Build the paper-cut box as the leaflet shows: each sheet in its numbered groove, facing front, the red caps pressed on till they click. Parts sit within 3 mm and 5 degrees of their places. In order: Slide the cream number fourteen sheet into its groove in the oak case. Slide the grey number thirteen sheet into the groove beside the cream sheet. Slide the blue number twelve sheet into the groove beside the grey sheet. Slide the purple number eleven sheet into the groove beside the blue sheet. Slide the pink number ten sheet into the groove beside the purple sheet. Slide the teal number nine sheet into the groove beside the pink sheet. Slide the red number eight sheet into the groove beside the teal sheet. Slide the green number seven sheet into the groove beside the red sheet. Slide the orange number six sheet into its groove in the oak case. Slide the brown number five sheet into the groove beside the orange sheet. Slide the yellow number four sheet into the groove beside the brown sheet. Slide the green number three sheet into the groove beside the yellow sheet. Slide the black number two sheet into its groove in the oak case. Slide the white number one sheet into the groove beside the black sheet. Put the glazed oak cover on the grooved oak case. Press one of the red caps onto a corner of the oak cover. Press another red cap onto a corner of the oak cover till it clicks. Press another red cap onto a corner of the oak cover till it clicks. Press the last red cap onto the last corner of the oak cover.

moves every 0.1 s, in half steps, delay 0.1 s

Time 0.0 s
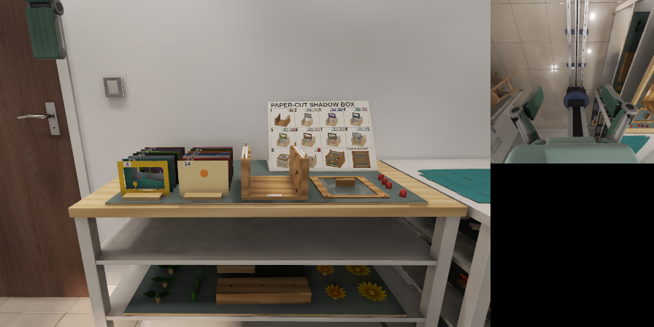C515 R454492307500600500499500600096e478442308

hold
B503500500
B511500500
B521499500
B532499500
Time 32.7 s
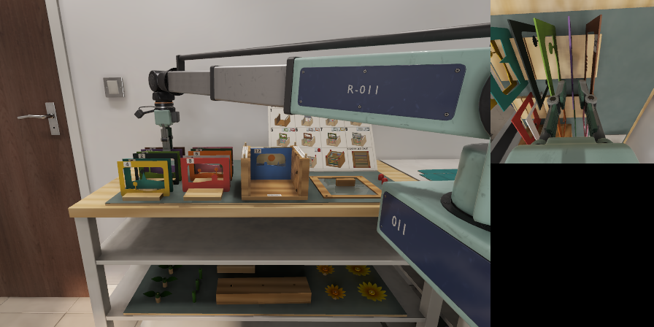C515 R432546485500600500502500600021e448491466

hold
hold
hold
hold
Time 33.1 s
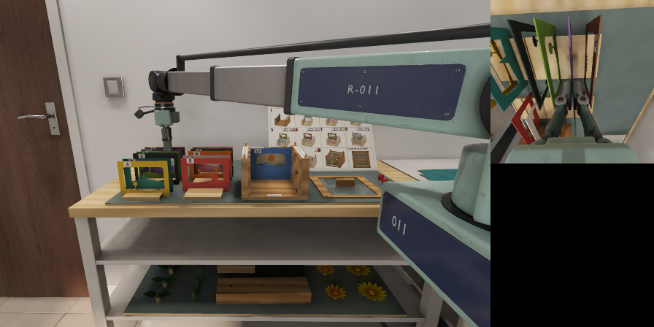C515 R432546485500600500502500600001e448491466

R500494500
R500466500
R500432500
R500398500
R502378499
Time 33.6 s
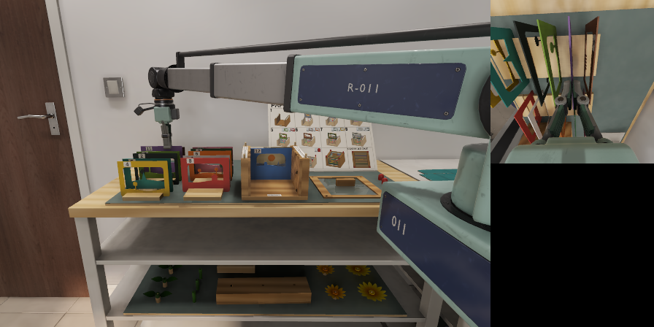C515 R432542485500600500502500600001e448487466

R509368498
R519368495
R548386491
R579412485
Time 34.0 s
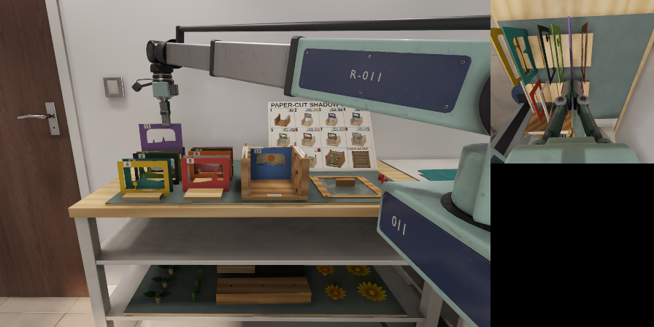C515 R433521485500600500502500600001e449468466

R609446477
R624472475
R632490471
R633498473
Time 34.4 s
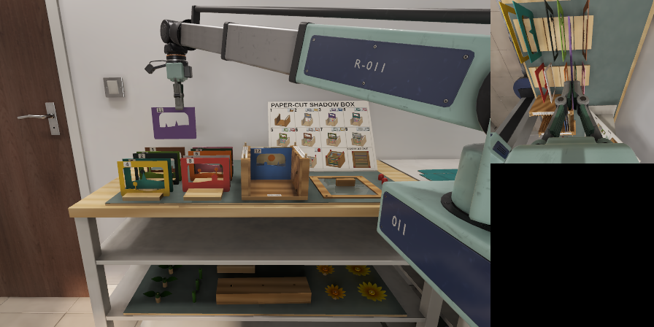C515 R451509481499600500502500600001e469458461

R635500472
R635500472
R635500472
R635500472
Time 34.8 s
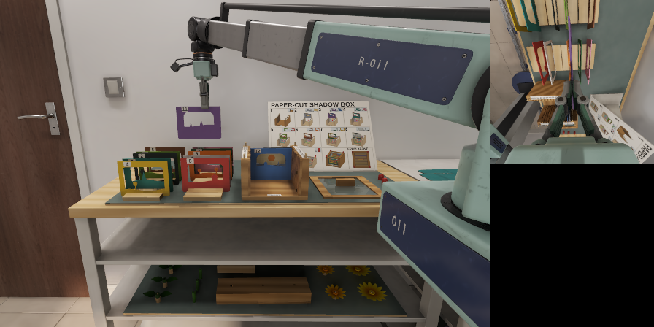C515 R474509477499600500502500600001e490459456

R635500472
R635500472
R635500472
R635500472
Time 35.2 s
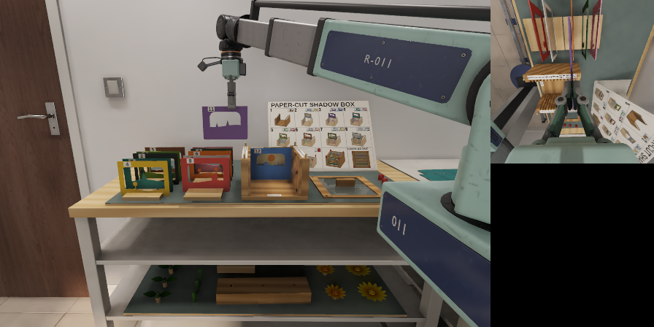C515 R497509472499600500502500600001e511459450

R634500470
R630502473
R617514475
R595524480
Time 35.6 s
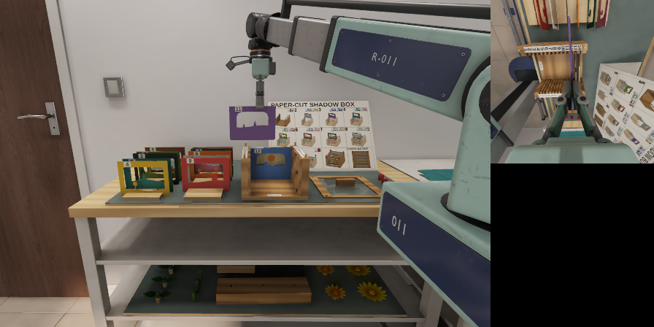C515 R519509467499600500502500600001e530460444

R560526486
R531518494
hold
R503504500
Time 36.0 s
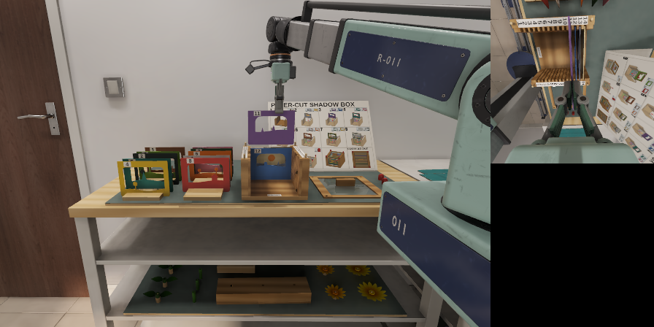C515 R529513465500600500502500600001e537463442

hold
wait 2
R499506498
R499514498
R499526498
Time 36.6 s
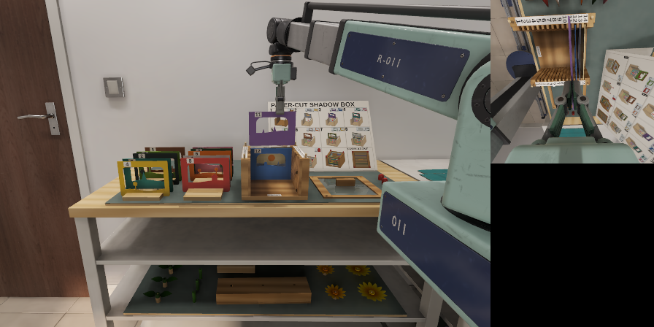C515 R529513465500600500502500600001e537464442

R500540500
R500564500
R500588500
R500604500
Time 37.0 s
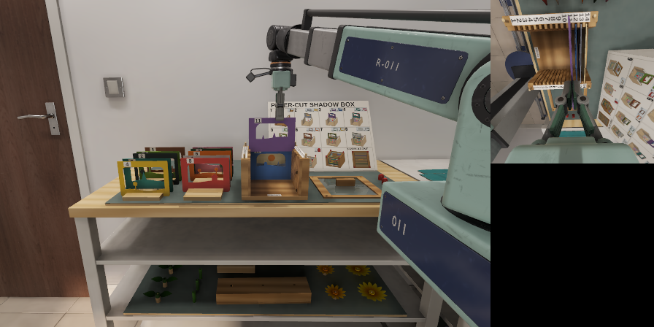C515 R529519465500600500502500600001e537469442

R500606500
R500586500
R500562500
R500536500
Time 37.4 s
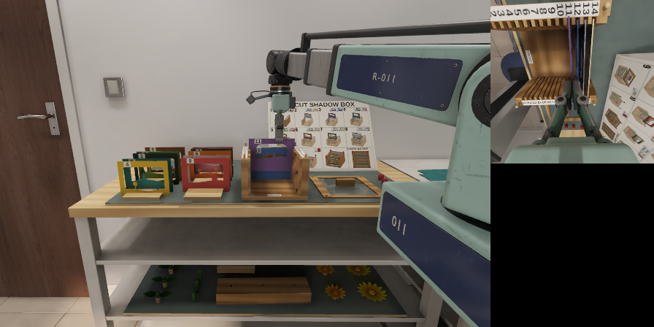C515 R529536465500600500502500600001e537483441

R500518500500500500515
hold
hold
hold
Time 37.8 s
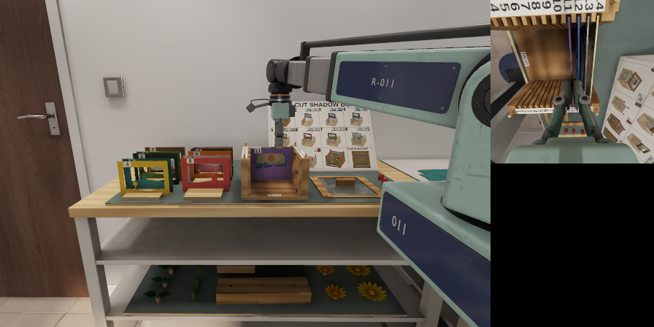C515 R529541465500600500502500600015e537487441

hold
hold
R488470507
R469444516
R436442534
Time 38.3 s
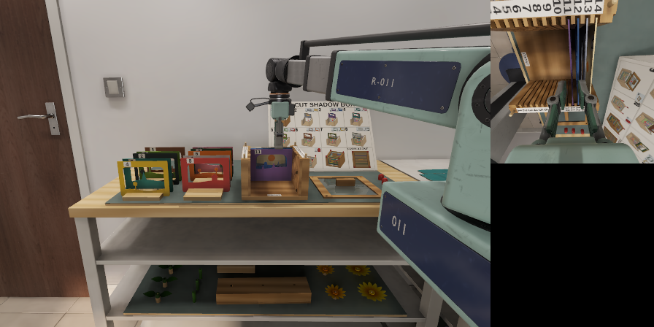C515 R528539465500600500502500600021e537486441

R405464553
R383484565
R374496569
R373498571
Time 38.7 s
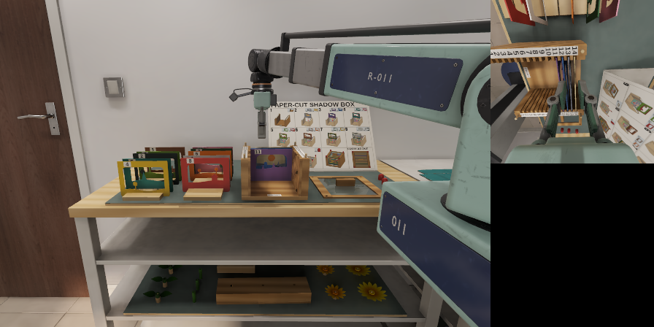C515 R513533474500600500502500600021e525480450

R371500569
R373500571
R376504568
R391522559
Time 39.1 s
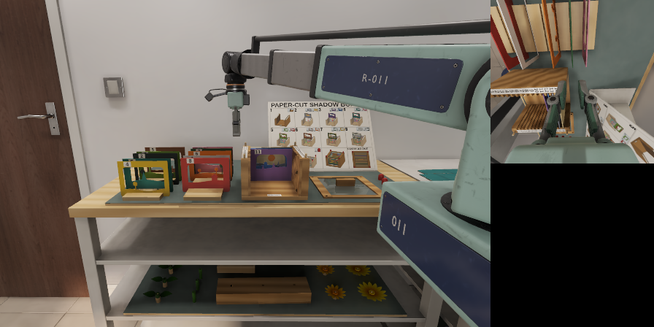C515 R489533487500600500502500600021e500479465

R413540547
R446540529
R475528514
hold
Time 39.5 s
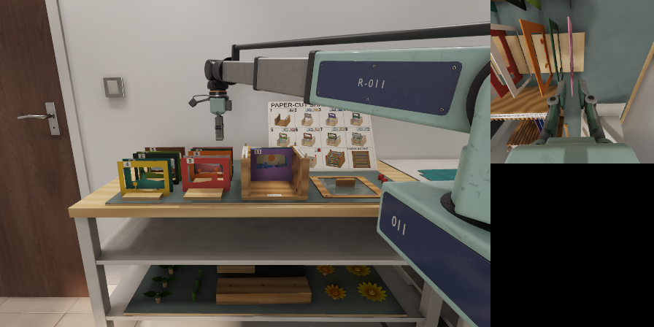C515 R478538493500600500502500600021e490483471

hold
hold
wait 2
R498516501
R498532501
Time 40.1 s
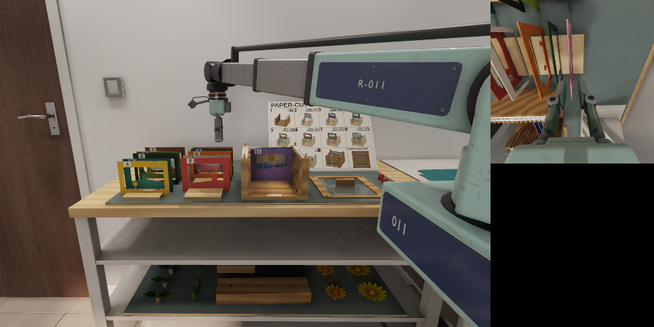C515 R477539493500600500502500600021e490485472

R497542500
R499542498
R499528498
hold
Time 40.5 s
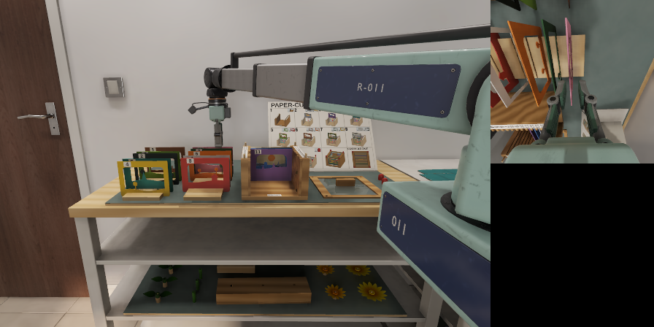C515 R477545493500600500502500600021e490491472

hold
R500502500500500500479
hold
hold
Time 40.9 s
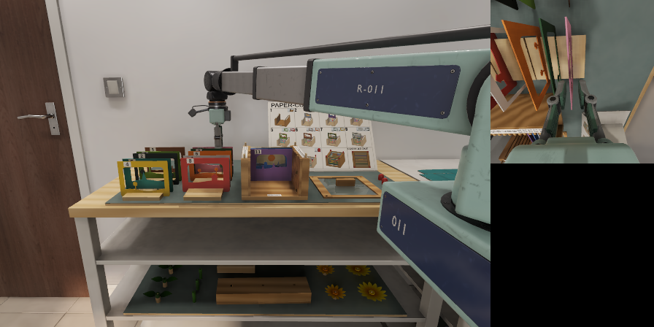C515 R477546493500600500502500600021e490491472

hold
hold
hold
R500494500
R500468500
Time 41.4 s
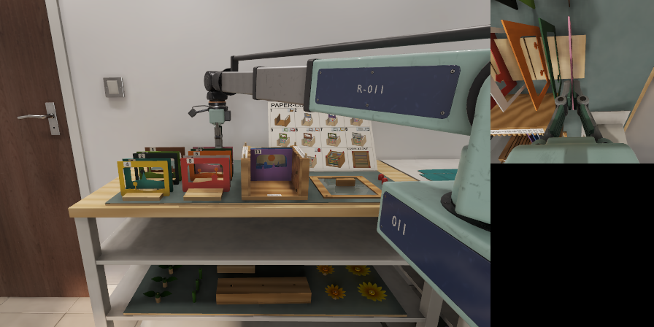C515 R477546493500600500502500600001e490491472

R500434500
R500402500
R502382499
R506374498
